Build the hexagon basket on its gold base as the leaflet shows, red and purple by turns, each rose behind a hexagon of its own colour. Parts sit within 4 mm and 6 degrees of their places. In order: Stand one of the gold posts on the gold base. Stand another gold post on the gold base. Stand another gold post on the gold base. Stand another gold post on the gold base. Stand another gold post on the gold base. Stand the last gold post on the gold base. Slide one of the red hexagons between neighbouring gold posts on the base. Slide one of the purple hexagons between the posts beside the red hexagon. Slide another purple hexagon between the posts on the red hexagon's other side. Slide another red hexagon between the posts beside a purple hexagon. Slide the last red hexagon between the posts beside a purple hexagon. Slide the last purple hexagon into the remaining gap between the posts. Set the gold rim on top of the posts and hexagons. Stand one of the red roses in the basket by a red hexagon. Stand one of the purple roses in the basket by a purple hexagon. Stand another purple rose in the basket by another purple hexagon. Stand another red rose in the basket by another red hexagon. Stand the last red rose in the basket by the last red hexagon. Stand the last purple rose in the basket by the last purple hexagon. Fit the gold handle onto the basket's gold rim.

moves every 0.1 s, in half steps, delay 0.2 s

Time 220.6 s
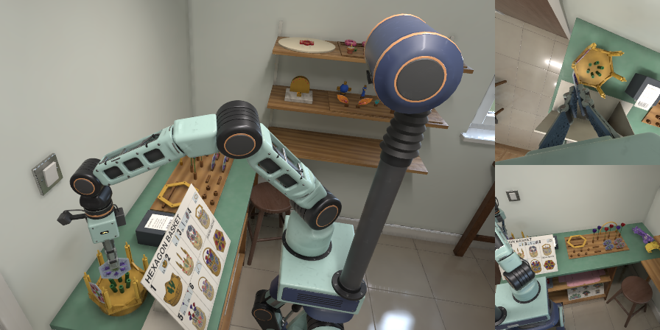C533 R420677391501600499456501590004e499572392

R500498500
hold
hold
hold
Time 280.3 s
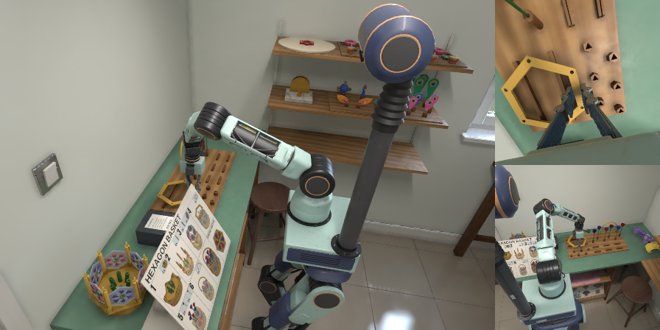C533 R452724530500600499599500485016e481601465

R474422410500474500500
R467440391500468498500
R466454383500464498500
R465462379498460498500
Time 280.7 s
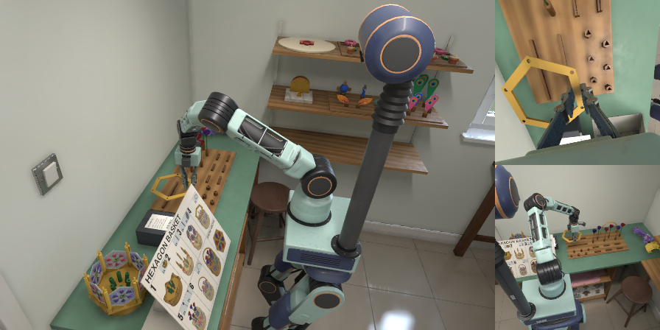C533 R448706515499600499600501500016e487588450

R467464378498458498500e530470434
R465464379500456498500e531476436
R464464377500456500500e532478444
R465462379498456500500e532480452
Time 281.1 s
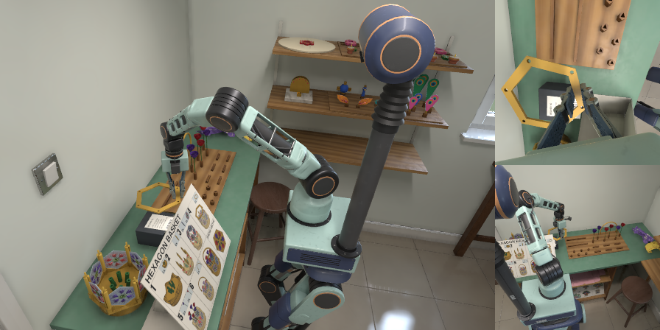C533 R441697488500600499595500530016e494581435

R464464377498456500500e527484457
R464464377498458500500e524490460
R465464379498460500500
R464466377498464500500
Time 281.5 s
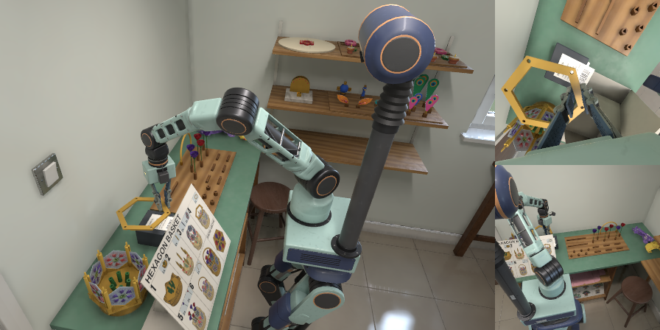C533 R433689462501600499580500560016e501577425

R465474383500468500500
R467492391500474500500
R472512402498480500500
R481536435498488500500
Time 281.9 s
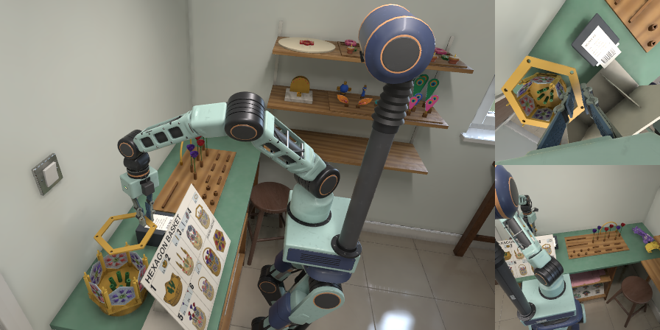C533 R426683436501600500562500579016e503579417

R488548464e485530479
R495542485
R499530494
hold
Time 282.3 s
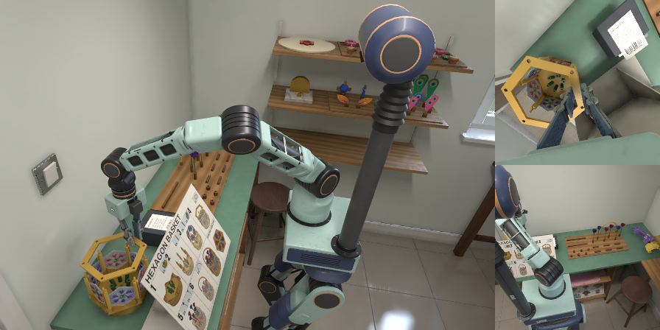C533 R422690423502600499556500583016e500585412

R500504502
R500500502
hold
hold
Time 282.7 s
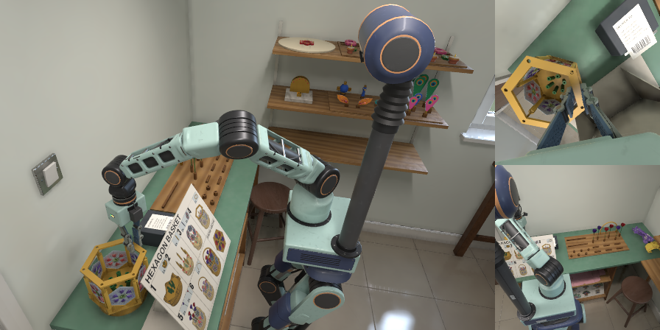C533 R422693423501600499556500583016e500585412

R500504500
R500508500
R500510500
R500510500
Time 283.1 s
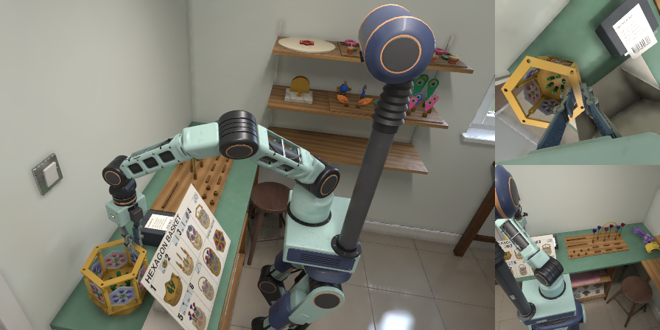C533 R422694423501600499556500583016e499586412

R500510500
R500512500
R500512500
R500510500
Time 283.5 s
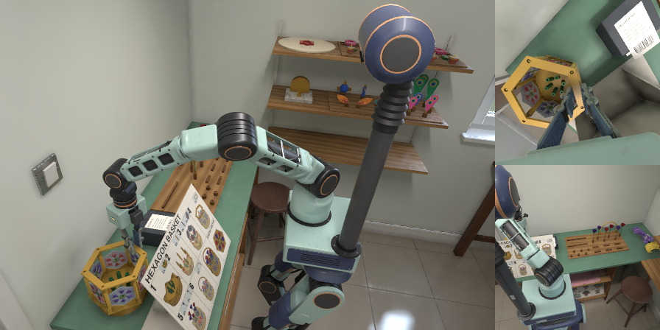C533 R422697423501600499556500583016e499587412

R500510500
R500512500
R500510500
hold
